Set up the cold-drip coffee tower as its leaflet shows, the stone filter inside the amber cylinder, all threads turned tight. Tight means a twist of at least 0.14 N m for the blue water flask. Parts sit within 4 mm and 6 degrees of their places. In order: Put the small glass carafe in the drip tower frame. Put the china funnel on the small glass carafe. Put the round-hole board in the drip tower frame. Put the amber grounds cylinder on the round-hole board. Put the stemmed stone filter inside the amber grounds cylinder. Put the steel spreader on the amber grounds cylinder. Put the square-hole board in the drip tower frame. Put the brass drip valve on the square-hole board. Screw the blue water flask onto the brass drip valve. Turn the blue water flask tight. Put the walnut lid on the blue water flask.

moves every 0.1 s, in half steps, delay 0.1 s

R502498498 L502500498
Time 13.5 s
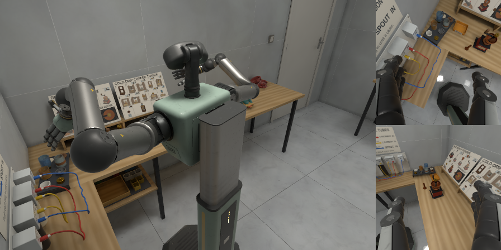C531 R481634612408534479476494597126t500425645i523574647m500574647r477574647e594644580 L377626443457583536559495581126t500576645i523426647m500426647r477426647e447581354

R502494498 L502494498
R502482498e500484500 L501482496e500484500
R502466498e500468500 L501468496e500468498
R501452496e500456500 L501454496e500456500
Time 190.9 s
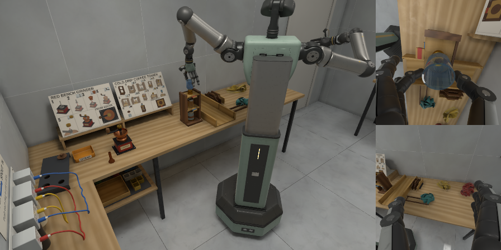C531 R728608703432534565567494574126t500425645i523574647m500574647r477574647e764618590 L500660675501600502446498584052t500536645i523422645m500467646r477422645e496540615

L500500498502590502500
L500500498502592502500
L498500498502592502500
L498500498502590502500
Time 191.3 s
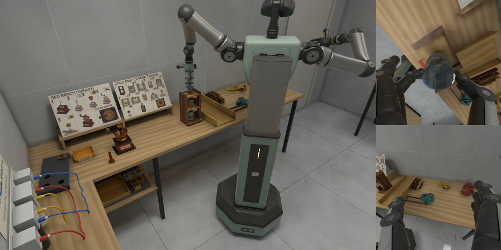C531 R728608703432534565567494574126t500425645i523574647m500574647r477574647e764618590 L500660675501600502511498599052t500536645i523422645m500467646r477422645e498538617

L500500498502592502500
L500500498502592500500
L500500498502590500500
L500500498502590502500
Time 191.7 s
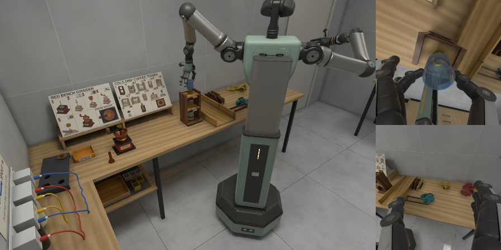C531 R728608703432534565567494574126t500425645i523574647m500574647r477574647e764618590 L499660675501600502572498570052t500536645i523422645m500467646r477422645e500535619

L500500498502592502500
L500500498502590502500
L499500496500590500500
L499500496500590500500
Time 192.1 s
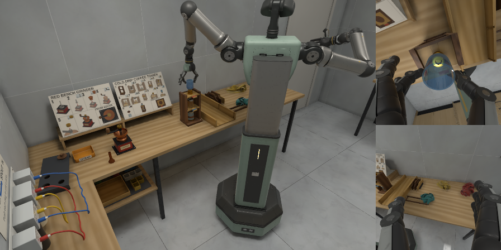C531 R728608703432534565567494574126t500425645i523574647m500574647r477574647e764618590 L500660675500600503600499509052t500536645i523422645m500467646r477422645e502533621

L500500498502572500500
L499500496502536500500
hold
hold
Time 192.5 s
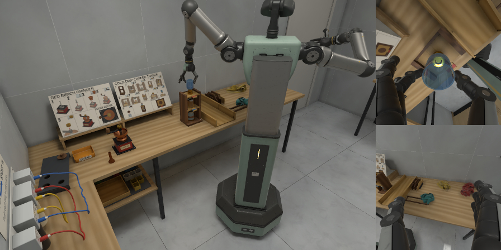C531 R728608703432534565567494574126t500425645i523574647m500574647r477574647e764618590 L500660675501600503595500468052t500536645i523422645m500467646r477422645e503532622

L500500498
L500500498500498500500t500495500m500508499
L500500498500496500500t500499500m500501500e494508497
L500500498500496500500t500501500m500499500e489512493
hold
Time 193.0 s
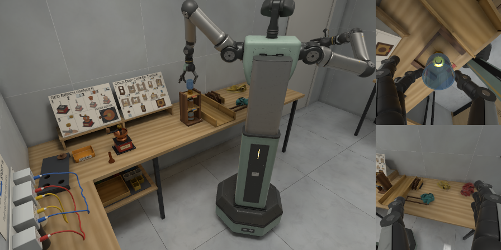C531 R728608703432534565567494574126t500425645i523574647m500574647r477574647e764618590 L500660675500600503595500470053t500537645i523422645m500466647r477422645e503532621

L498500498500476498500t500501500m500499500e487514492
L498500498500438498500t500502500i500498499r500498499
L500500498500410498500t500505500m500496500
L500500498498398498500t500506500m500496500
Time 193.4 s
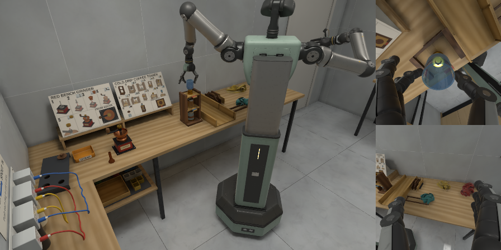C531 R728608703432534565567494574126t500425645i523574647m500574647r477574647e764618590 L500660675501600503600499491057t500538645i523422645m500464647r477422645e500535619

L500500498498396498500t500504500i500495498r500495498
L500500498500394498500t500501500i500486493r500487492
L500498498500394498500i500484490r500483489
L498498498500394498500i500486490r500485489
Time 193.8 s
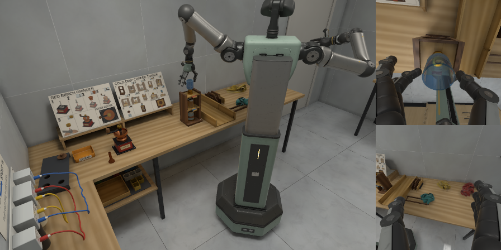C531 R728608703432534565567494574126t500425645i523574647m500574647r477574647e764618590 L500661675501600503578498563065t500543645i523416642m500460647r477416643e498538617

L498498498500394498500i500489492r500489491
L500500498498394498500r500493494
L500500498498394498500i500495496
L498500498500396498500r500498499
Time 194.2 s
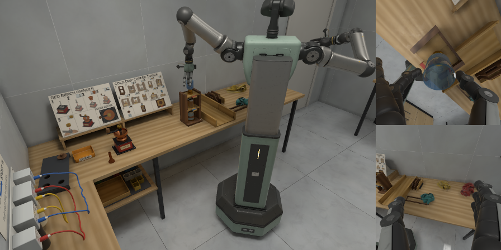C531 R728608702432534565567494574126t500425645i523574647m500574647r477574647e764618590 L500660675501600503509497600064t500542645i523399631m500460647r477400631e496541615

L500500498500394498500r500499499
L500500498500396498500r500499500
L500498498500396498500
L500498498498396498500
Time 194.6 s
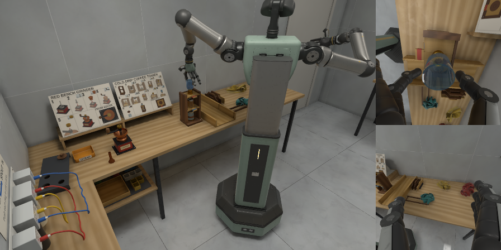C531 R728608703432534565567494574126t500425645i523574647m500574647r477574647e764618590 L500661675501600503435498576064t500542645i523398629m500460647r477398629e494544613

L500500498498396498500
L500500498500394498500
L500500498500394498500
L499498496500394498500
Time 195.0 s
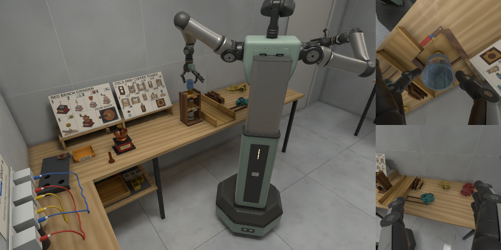C531 R728608703432534565567494574126t500425645i523574647m500574647r477574647e764618590 L500660675500600503400500508064t500542645i523398629m500460647r477397629e492546612

L498498498500394498500
L500500498500396498500
L500500498499394496500
L500500498499394496500
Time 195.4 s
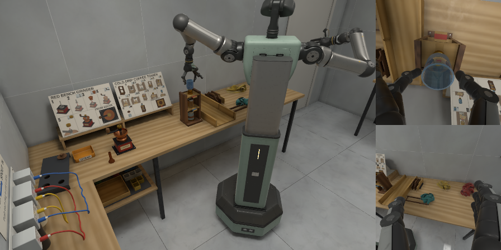C531 R728608703432534565567494574126t500425645i523574647m500574647r477574647e764618590 L499660675500600503424502435064t500542645i523398629m500460647r477397629e490549610

L498498498500396498500
L500498498500396498500
L500500498498396498500
L500500498498396498500
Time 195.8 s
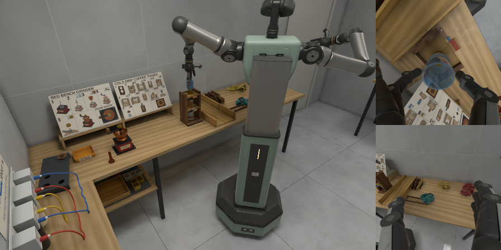C531 R728608703432534565567494574126t500425645i523574647m500574647r477574647e764618590 L499660675501600503494503400064t500542645i523398629m500460647r477397629e489552609

L500498500500396498500t500497500m500504500
L500498498500394498500t500495500m500505500
L499500496500416498500m500505500
L499500496500460500500t500495500m500505500
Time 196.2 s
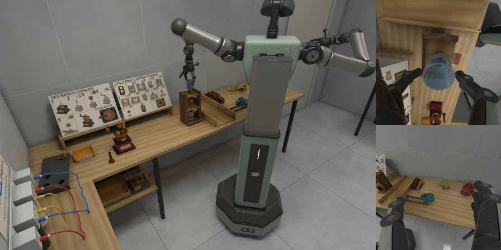C531 R728608703432534565567494574126t500425645i523574647m500574647r477574647e764618590 L500660675501600502567501425060t500540645i523398629m500462647r477397629e488554608

Lt500495500m500505500
Lt500495500m500501500
Lt500497500i500501501m500505499r500501501
Lt500494499i500505504m500511498r500504503
Lt500491498i500506505m500517496r500506505
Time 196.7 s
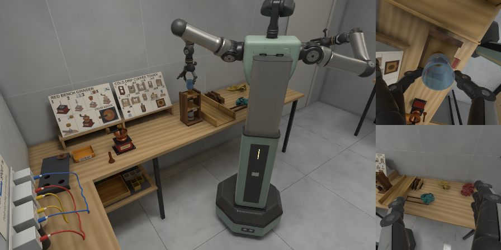C531 R728608703432534565567494574126t500425645i523574647m500574647r477574647e764618590 L500660675501600502579501438054t500536645i523398629m500465647r477397629e488555608

Li500506505m500516497r500506505
Lt500490498i500506505m500517497r500506505
L500498498i500506505r500506505
Li500507505m500516497r500507505
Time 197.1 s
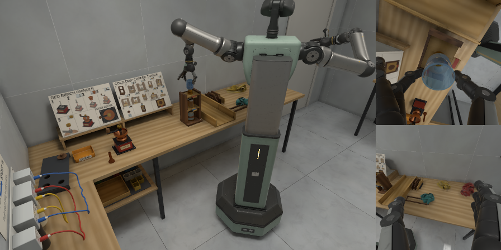C531 R728608703432534565567494574126t500425645i523574647m500574647r477574647e764618590 L499661675501600502579501438052t500536645i523404635m500466646r477404635e487555608

Li500507504r500506504
L500500498500520500500
L500500498500558500500i500506503r500504502
L500500498500584502500i500507504r500504502
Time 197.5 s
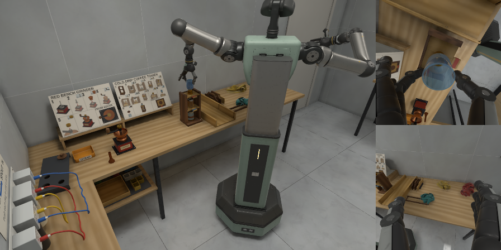C531 R728608703432534565567494574126t500425645i523574647m500574647r477574647e764618590 L499661675501600502575501434052t500536645i523413640m500467647r477411640e488555608

L500502498502590502500i500507504r500504502
L500502498502590500500i500506503r500505503
L499502496500590500500
L500502498500592502500
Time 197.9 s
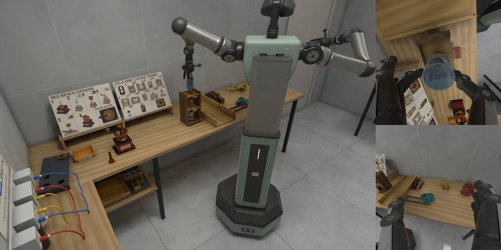C531 R728608703432534565567494574126t500425645i523574647m500574647r477574647e764618590 L500661675501600503519502402052t500536645i523420644m500466647r477416642e489553609

L500500498500592502500
L500500498500590502500
L500502498502590502500
L499502496502592502500
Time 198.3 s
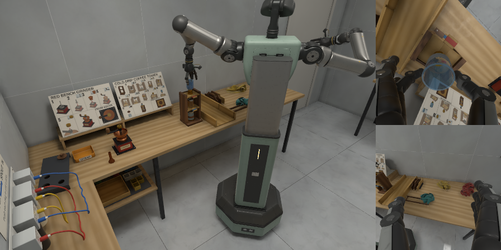C531 R728608703432534565567494574126t500425645i523574647m500574647r477574647e764618590 L500661675501600502453502412052t500536645i523421645m500466647r477419644e490550611

L498500496500592502500
L498500498500592502500
L500502498500592500500
L499502496500592500500
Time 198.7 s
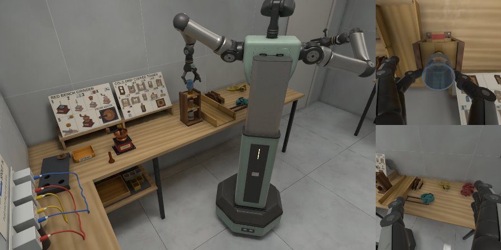C531 R728608703432534565567494574126t500425645i523574647m500574647r477574647e764618590 L500661675500600502408501462052t500536645i523421645m500466647r477419644e491548611

L498502496502590502500
L498500496502592502500
L499500496500594502500
L500502498500592502500
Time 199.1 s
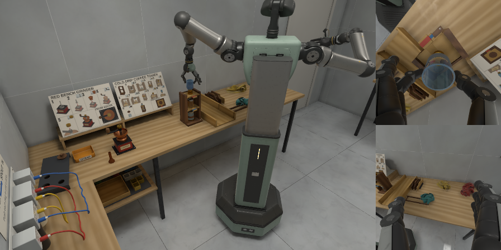C531 R728608703432534565567494574126t500425645i523574647m500574647r477574647e764618590 L500661675501600503404500529052t500536645i523421645m500466647r477419644e492545612

L498502498500592502500
L498500498502592502500
L498500498502590502500
L498500498502590502500
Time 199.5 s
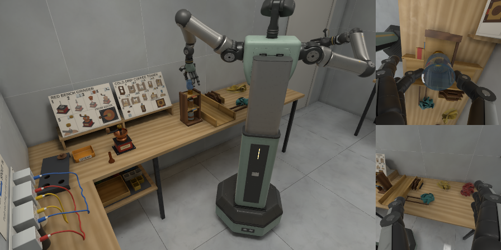C531 R728608703432534565567494574126t500425645i523574647m500574647r477574647e764618590 L500661675501600502445499583052t500536645i523421645m500466647r477419644e494543614

L498500498502592502500
L498500498502592502500
L500502498502592502500
L500502498502590502500
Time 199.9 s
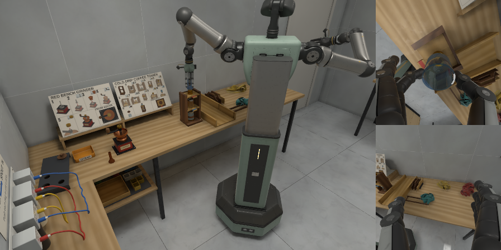C531 R728608703432534565567494574126t500425645i523574647m500574647r477574647e764618590 L500661675501600502511498599052t500536645i523421645m500466647r477419644e496541615

L500500498502592502500
L498500498502594502500
L498500498500594502500
L500502498500592502500
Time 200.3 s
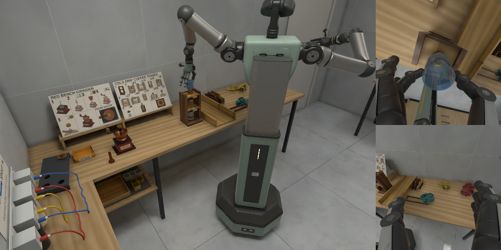C531 R728608703432534565567494574126t500425645i523574647m500574647r477574647e764618590 L499661675500600502571498571052t500536645i523421645m500467646r477419644e497538617

L500502498502590500500
L500500498502590500500
L499500496502590500500
L499502496500584500500
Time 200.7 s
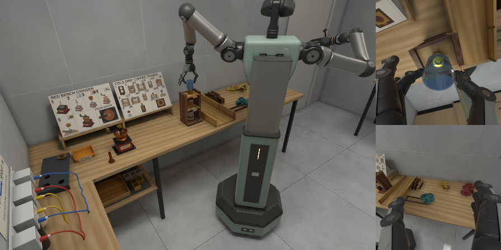C531 R728608703432534565567494574126t500425645i523574647m500574647r477574647e764618590 L500661675500600502600499509052t500536645i523421645m500467646r477419644e499536619

L500502498500554500500
L500500498
hold
hold
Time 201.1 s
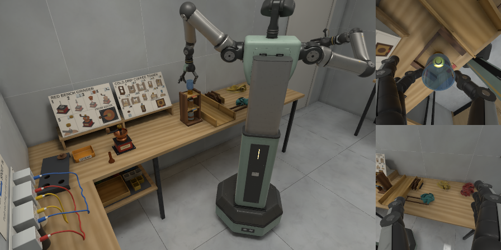C531 R728608703432534565567494574126t500425645i523574647m500574647r477574647e764618590 L500661675500600502595500469052t500536645i523421645m500467646r477419644e500535620

L499500496500498500500t500492499i500501500m500512498
L499500496500496500500t500497500m500504500
L500500498500496500500t500501500i500499500m500499500
L500502498500490498500i500499500
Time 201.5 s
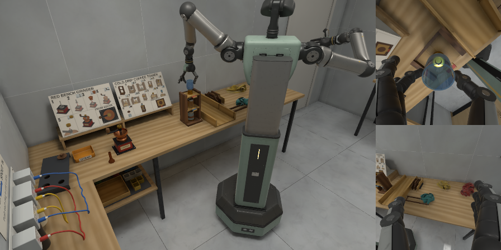C531 R728608703432534565567494574126t500425645i523574647m500574647r477574647e764618590 L500661675500600502595500470053t500536645i523422645m500466647r477419644e500535620

L498502498500458498500t500501500
L498500498500422498500t500501500m500500499
L500498498500402498500t500504500m500498500
L500498498500398500500t500505500i500492496m500495500r500493496
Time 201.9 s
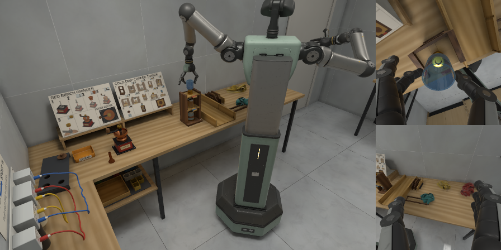C531 R728608703432534565567494574126t500425645i523574647m500574647r477574647e764618590 L500661675501600502599499510056t500538645i523421645m500464646r477419644e499536619

L498500498500396500500t500505500i500486492r500488493
L498500500500396498500t500502500i500486492m500497500r500485490
L500500498500394498500i500487491m500499500r500487490
L500500498500396498500i500490492r500492493
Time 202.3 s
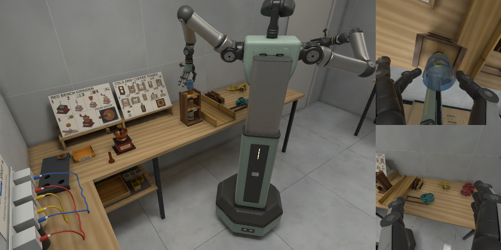C531 R728608703432534565567494574126t500425645i523574647m500574647r477574647e764618590 L499661675500600503563498578064t500542645i523408638m500460646r477406637e497539617

L499498496500396498500i500492493r500493494
L500498498500394498500i500494495
L500500498498396498500r500494495
L500500500500396498500r500495495
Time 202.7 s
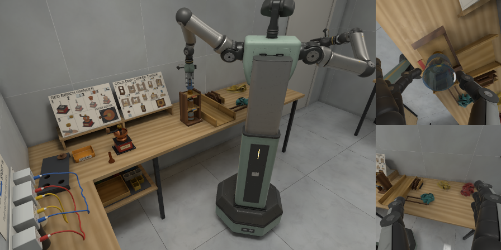C531 R728608703432534565567494574126t500425645i523574647m500574647r477574647e764618590 L500661675500600503489497599064t500542645i523398630m500460646r477402634e495542615

L500500498500396498500
L500500498500396498500r500496496
L498498498500396498500r500498498
L498498498500394498500
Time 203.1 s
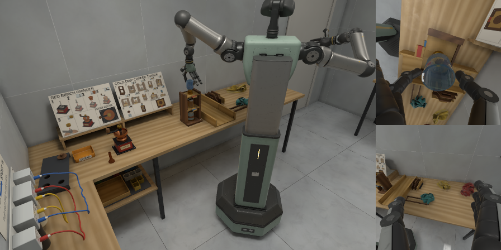C531 R728608703432534565567494574126t500425645i523574647m500574647r477574647e764618590 L500661675500600503421499562064t500542645i523397629m500460646r477401633e493545613

L499500496498396498500
L500500498498394498500r500498498
L500498498500394498500r500495496
L500500498500396498500
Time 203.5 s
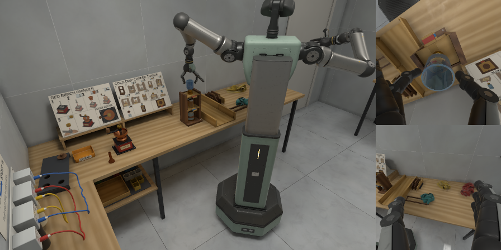C531 R728608703432534565567494574126t500425645i523574647m500574647r477574647e764618590 L499661675500600502401501488064t500542645i523397629m500460646r477403634e491547612

L499500496500396498500
L500498498500394498500
L500498498500396498500r500498498
L500500498500396498500
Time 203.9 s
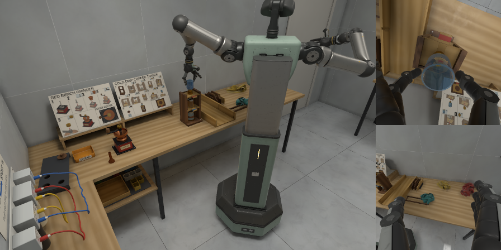C531 R728608703432534565567494574126t500425645i523574647m500574647r477574647e764618590 L500661675501600502439502421064t500542645i523397629m500460646r477399630e490550611

L500500498500396498500
L500500498500394498500r500498498
L500500498500394498500r500497497
L500498498500396498500t500498500m500502500r500498498
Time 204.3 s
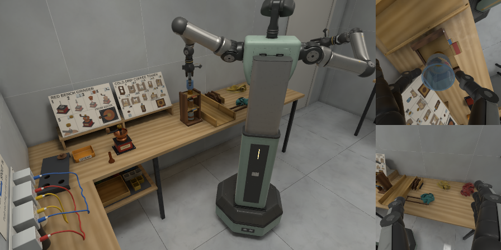C531 R728608703432534565567494574126t500425645i523574647m500574647r477574647e764618590 L500661675501600502513502401064t500542645i523397629m500460646r477400631e488553609

L500498498500396498500t500495500m500505500
L500500498500402498500
L500500498500440498500t500495500m500505500
L498498498500478500500t500495500m500505500
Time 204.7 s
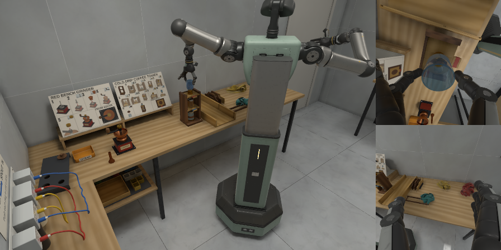C531 R728608703432534565567494574126t500425645i523574647m500574647r477574647e764618590 L500661675501600503575501434057t500538645i523397629m500464647r477400632e487555608

Lt500499500m500501500
Lt500496499i500502501m500506499r500498498
L500500498500506500500t500492499i500505504m500512498r500501501
L500500498500538500500t500490498i500506505m500516497r500505504
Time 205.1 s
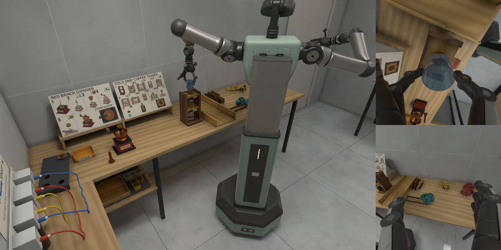C531 R728608703432534565567494574126t500425645i523574647m500574647r477574647e764618590 L499661675501600503578501437055t500537645i523399630m500465647r477401632e487555608

L500500498500572502500i500506505r500507505
L500500498500588502500t500489498i500506505m500516497r500507505
L500502498500592502500i500507505r500507505
L499502496500592500500i500507504r500507504
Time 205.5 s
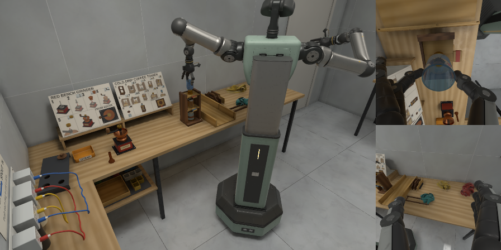C531 R728608703432534565567494574126t500425645i523574647m500574647r477574647e764618590 L500662675500600502536502407053t500536645i523406636m500466646r477408638e488554609

L499502496500592500500i500507504r500507504
L498502498500590502500i500507504
L498502498502592502500i500507504r500505503
L500502498502592502500i500507504r500505503
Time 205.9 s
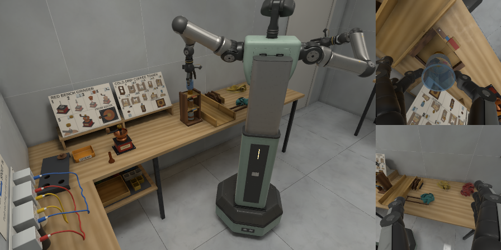C531 R728608703432534565567494574126t500425645i523574647m500574647r477574647e764618590 L500662675500600502468502405052t500536645i523414641m500466646r477415642e489552611

L499502496500592502500i500507504
L498500498500592502500
L498500498500592500500
L500502498500590500500
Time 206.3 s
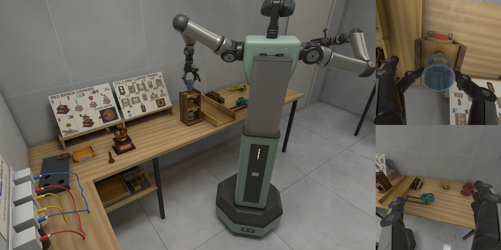C531 R728608703432534565567494574126t500425645i523574647m500574647r477574647e764618590 L500662675500600502415501447052t500536644i523421645m500466646r477420645e490549611

L500502498500592502500
L498500498502592502500
L498500498502592502500
L498502496500592502500
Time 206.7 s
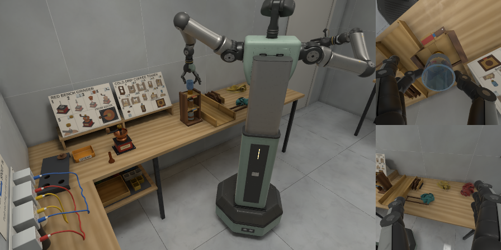C531 R728608703432534565567494574126t500425645i523574647m500574647r477574647e764618590 L500662675501600502401500513052t500536645i523422645m500466646r477420645e491547613

L500502498500590502500
L498500498500592502500
L498500498502592502500
L500502498502592502500
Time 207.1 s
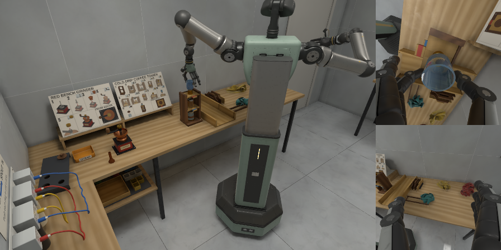C531 R728608703432534565567494574126t500425645i523574647m500574647r477574647e764618590 L500662675500600502432499573052t500536645i523422645m500466646r477420645e493544614

L500502498500592502500
L498500498500592502500
L498500498502592502500
L500502498502592502500
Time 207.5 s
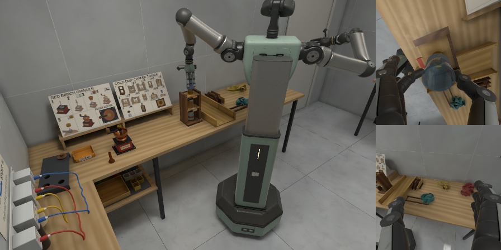C531 R728608703432534565567494574126t500425645i523574647m500574647r477574647e764618590 L499662675500600502494498600052t500536645i523422645m500466646r477420645e494542616

L500502498502590502500
L500500498502592500500
L500502498502590500500
L500502498502590502500
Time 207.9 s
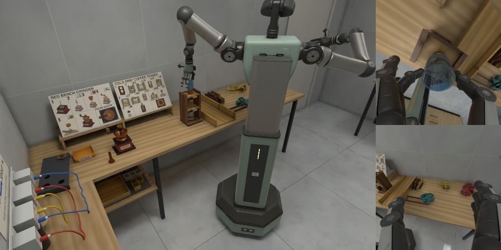C531 R728608703432534565567494574126t500425645i523574647m500574647r477574647e764618590 L500662675501600502558498581052t500536645i523422645m500466646r477420645e496540617

L500500498502592502500
L500500498500590500500
L499502496500592500500
L499502496502590500500
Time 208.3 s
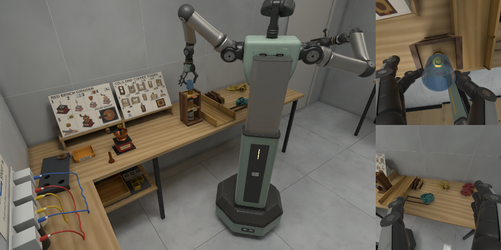C531 R728608703432534565567494574126t500425645i523574647m500574647r477574647e764618590 L500662675500600502597499526052t500536645i523422645m500466646r477420645e498537619

L499500496502590500500
L499500496502570500500
L499500496500534500500
hold
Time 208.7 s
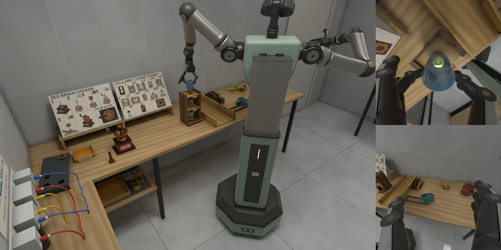C531 R728608703432534565567494574126t500425645i523574647m500574647r477574647e764618590 L500662675501600503595500470052t500536645i523422645m500466646r477420645e500535620

hold
L500500498500496500500t500492499m500512498
L500500498500494500500t500497500m500504500
Lt500501500m500499500
